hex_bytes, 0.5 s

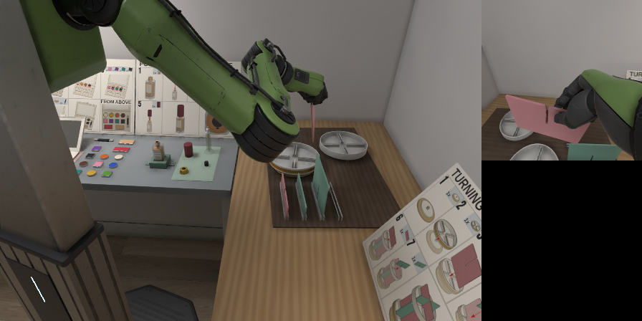R 198 378 879, 28 82 50, 95 -16 -26, 0, tips 15 40 124, 24 53 126, 6 54 125, -10 43 56. Base. Camera 670, 0 55 83, 100 0 0

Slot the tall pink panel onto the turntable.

8D25DFA4D9C966D89FFFE800800800800800800800800800800800800800800800
